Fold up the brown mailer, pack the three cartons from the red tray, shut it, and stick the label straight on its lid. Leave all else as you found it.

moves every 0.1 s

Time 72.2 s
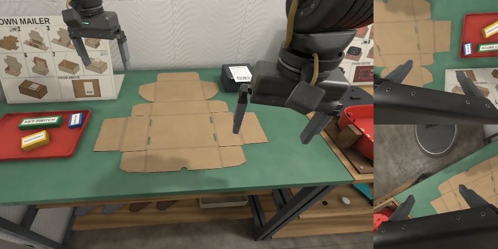C546 R540563309500600500402500519110e588469268 L445561369500600500402500518110e412488315 E512546

hold
R500499500 L500498500
R500495500e500495500 L500495500e500495500
R500490500e500490500 L500490500e500490500
R500484500e500484500 L500485499e499484500
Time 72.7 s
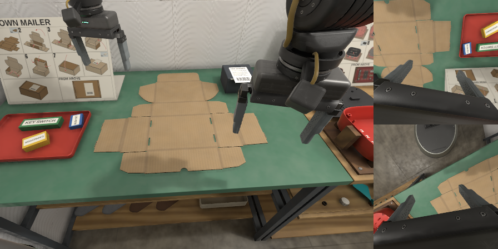C546 R540562309500600500402500519110e588469267 L445561369500600500402500518110e412488315 E512546

R500480499e500480500 L500480499e500480500
R500476499e500477499 L500475500e501477500
R500472499e500476497 L500471500e502475499
R500474500e500477498 L501474500e501476499
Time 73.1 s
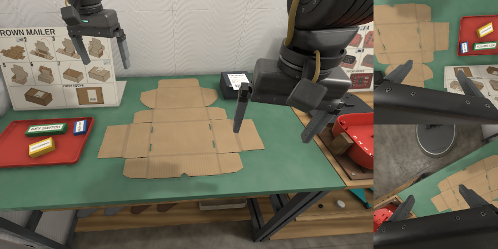C546 R540561309500600500402500519110e588468267 L445560369500600500402500519110e413488315 E512546

R500475500e500477499 L500476500e501477499
R500478500e500478500 L500478500e500478500
R500479500e500478501 L500479500e500478500
R500479500e500478501 L500479500e500478500
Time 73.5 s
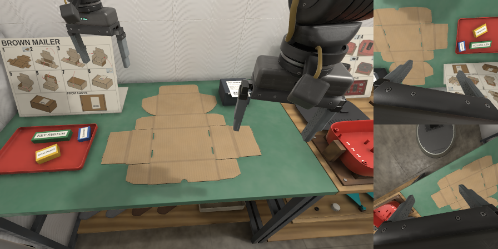C546 R540561309500600500402500519110e588468267 L446559369500600500402500519110e413487315 E512546

R500477500e500477500 L500477500e500478500
R500477500e500477500 L500477500e500478500
R501477500e500477500 L500477499e500478500
R501479500e500478501 L500479499e499478500
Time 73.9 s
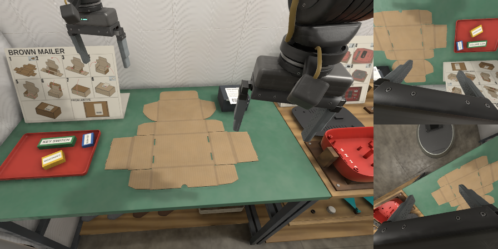C546 R540561309500600500402500519110e588468267 L445559369500600500402500518110e413488315 E512546

R500478500e500477500 L500477500e500477500
R500477499e500477500 L500477500e500477500
R500476499e500477499 L500476500e500477500
R500478500e500478501 L500478500e500478500
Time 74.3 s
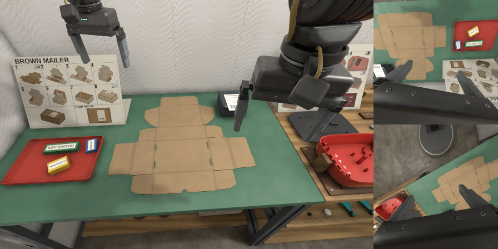C546 R540561309500600500402500519110e588468266 L445559369500600500402500518110e413487314 E512546

R500479500e500479501 L500479500e500479500
R500479500e500479501 L500480500e500479500
R500478500e500478500 L500478500e500478500
R500478500e500478500 L500478500e500478500
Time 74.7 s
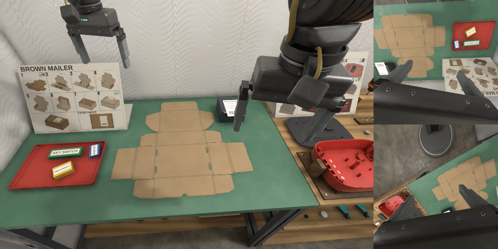C546 R540561309500600500402500519110e588468267 L445560369500600500402500519110e413488315 E512546

R500478500e500477500 L501477499e500478500
R500478499e500477500 L500477499e500478500
R500479499e500478500 L500479500e499478500
R500481500e500479502 L500482500e498480501
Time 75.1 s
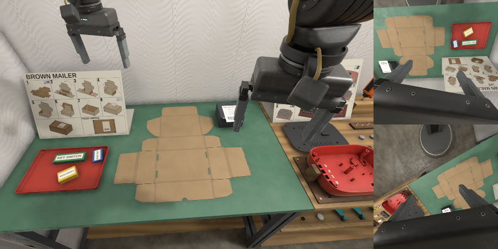C546 R540561309500600500402500519110e588468267 L445560369500600500402500518110e413488315 E512546

R500485501e500481504 L500486500e498482502
R500491500e500488503 L500491500e498489501
hold
hold
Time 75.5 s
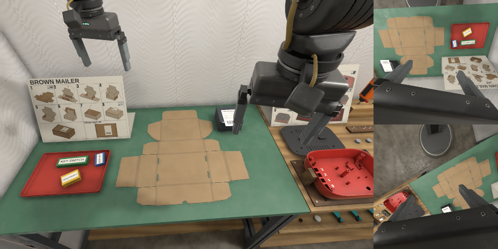C546 R540563309500600500402500519110e588469268 L445562369500600500402500518110e412489315 E512546

hold
B503500506
B510500520
B518501536
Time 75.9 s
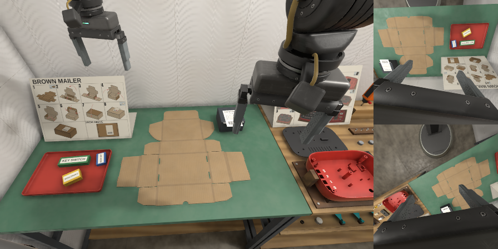C545 R540562309500600500402500519110e587469269 L445561369500600500402500519110e412488316 E512546

R498501504 L498501503 B520501541
B516500531
L498501502
R502498496 L502498496
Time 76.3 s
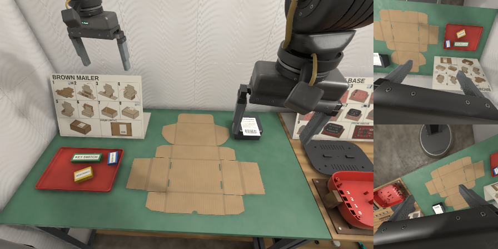C546 R540563308500600499402500519110e589468265 L445562368500600499402501518110e413488312 E512546

hold
L504495493
hold
hold
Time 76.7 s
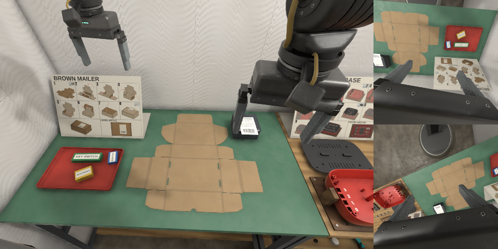C545 R540562309500600500402500519110e587469269 L445560369500600501402500519110e411488317 E512546

hold
hold
hold
hold
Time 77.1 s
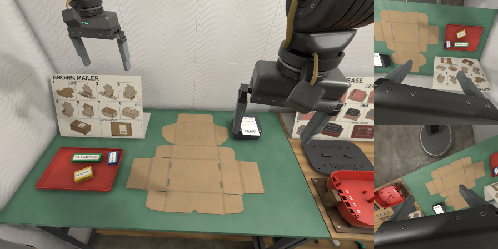C546 R540563309500600500402500519110e588469267 L445561369500600500402500518110e413488315 E512546

hold
E503509
E507524
L499501501 E510536
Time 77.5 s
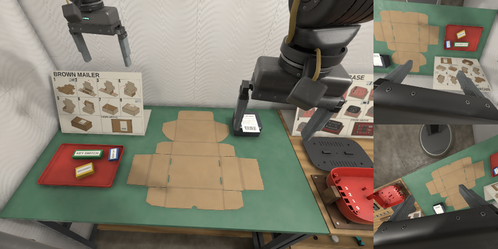C547 R540562309500600500402500520110e588468267 L447561369500600500402500519110e413488316 E512548

E509532
hold
hold
hold
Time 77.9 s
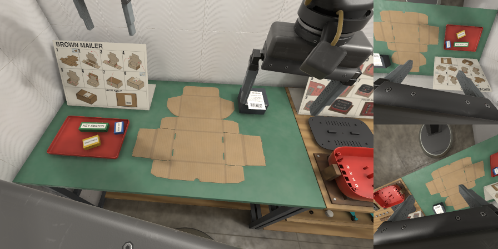C553 R543560309500600500403500523110e589466267 L451559373500600500403500522110e415486321 E514554

hold
hold
hold
R505513511499517501488 L503513500499517501489
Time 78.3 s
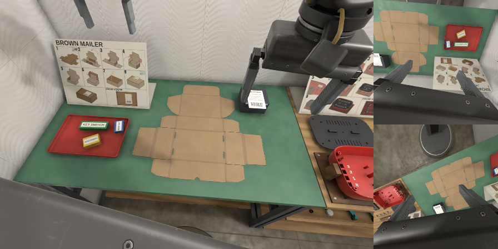C554 R543560309500600500403500523110e589466266 L451559373500600500403500522110e416486321 E514554

R510527524498535503477 L505527501498535503477
R514537533497545504500 L507536503497544504500
R514537536497546504466 L508537505497545504466e513508510
R513536534498544503500 L507536504497544503500e510512513
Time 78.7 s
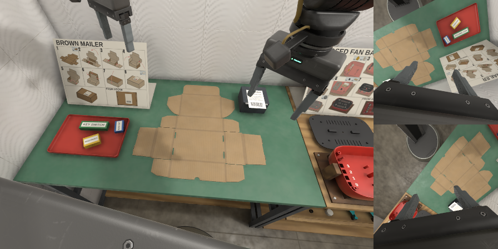C554 R547572320495600497428498570080e593476279 L453571373495600498427498569080e419489325 E514554

R513535531498545503484 L505535501498545503484e508515514
R512534529499545503500 L505535500498545503500e505521517
R512537531499545503488 L505537501498545503488e505522517
R512541534500545504500e518541527 L507541503499545503500e503526518
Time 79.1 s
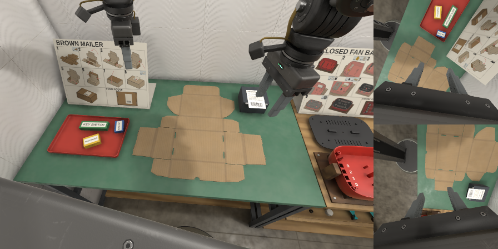C554 R552587334490599500483499599052e599489292 L455586375490599499482499598052e422497332 E514554

R513545535501545504488e520547526 L507545505500545503489e502527517
R514548535502545504500 L507549505501545504500e499534518
R514549534502545503488 L507549504503545503488e498535517
R513551533503545503500 L507551503503545503500e496540517
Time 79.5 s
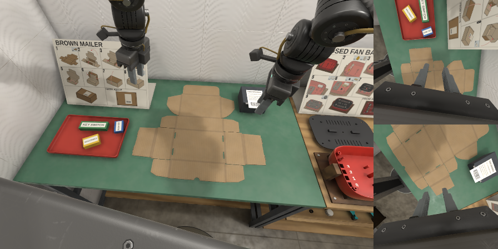C554 R557606347487599508545499589028e604508301 L458605376487599508544499590029e422510338 E514554

R513551533504544503489 L507551503503544503488e496540515
R513552533504544503500 L507553504503544503500e493546514
R514552533503542503492 L509552504503542502492e488549511
R513552529503538502500 L507553503503539502500e491548509
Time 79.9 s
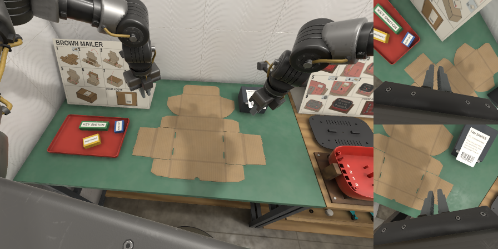C554 R562627361491598518588499548008e605527309 L461626378491598519587499549008e419528344 E514554

R510550525503533502500 L506552503502534502500e495540506
R508549520503527501500 L505551502502528501500e495541504
R507549517503523500492e491552507 L504551501502523500492e495543503
R506549515503519500500 L504551500502520500500
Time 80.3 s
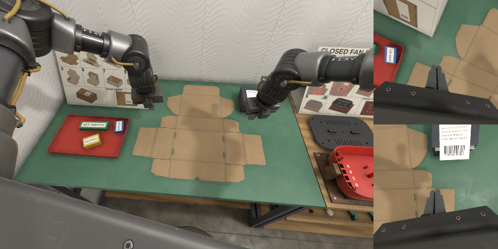C554 R566648369498597524600500509000e601546314 L464647379498597524600500510000e418545346 E514554

R506547512502517500500 L504548501502517500500
R504530508502510500500 L503530501502511500500
L501512500
R499499501
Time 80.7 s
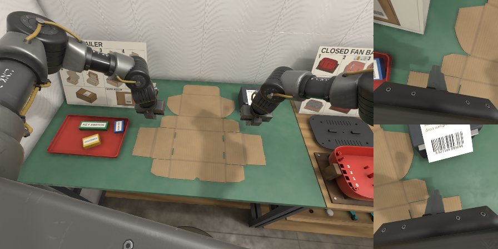C554 R568661372502597525600500493000e597558314 L465661379501597526600501493000e418554346 E514554

hold
hold
hold
hold
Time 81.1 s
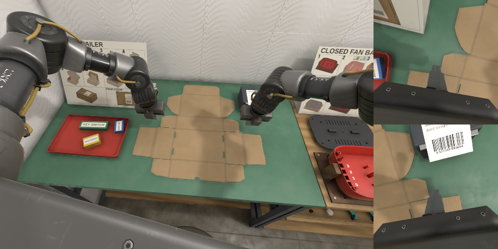C554 R568661373502597526600500494000e597558314 L465660379501597526600500493000e418554346 E514554

R500499501 L500499501
L500499500
hold
hold
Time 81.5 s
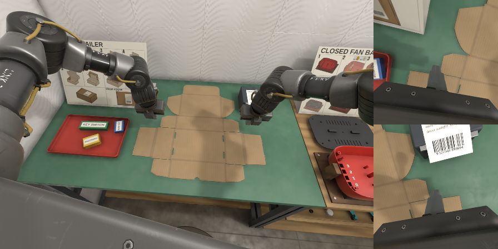C554 R568660373502597526600500494000e597558315 L465660380501597526600500493000e418554346 E514554

hold
R496515500 L501515501
R493528500 L502528501499500499500e502527498
R493531500 L502531500e502531497
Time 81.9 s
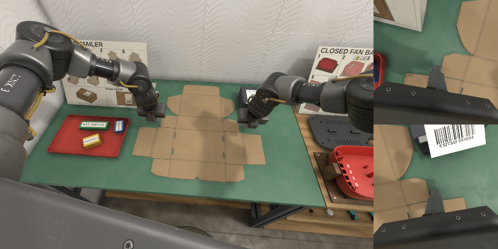C554 R566667373502597526600500494000e594562315 L465667380502597525600500493000e419559346 E514554

R495522502500501500500 L503523501e504521498
R494511501 L506512500
R493504499 L508504498
R501502500500500500510 L500499499
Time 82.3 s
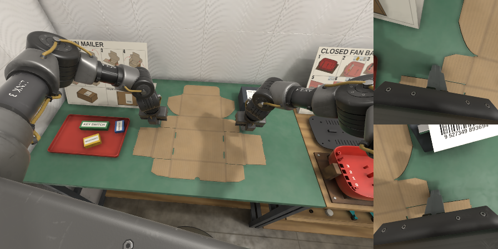C554 R565671374502597526600500493000e592566315 L467671381502597526600500494000e421564346 E514554

R501502501500500500505
R501501501
hold
hold
